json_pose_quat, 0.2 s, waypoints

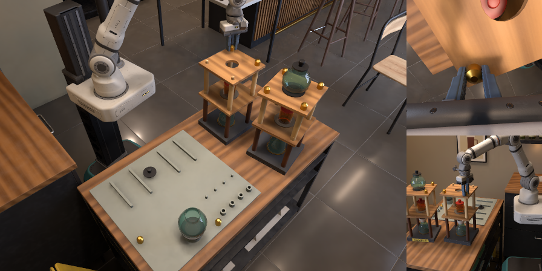R 485 377 381, 0 0 -100, -51 -86 0, 23. Camera 1094 -644 1082, -40 55 -73, 79 61 2
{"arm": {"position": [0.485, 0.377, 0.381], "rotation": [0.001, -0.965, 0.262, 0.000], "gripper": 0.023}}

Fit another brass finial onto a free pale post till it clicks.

{"arm": {"gripper": 0.038}}
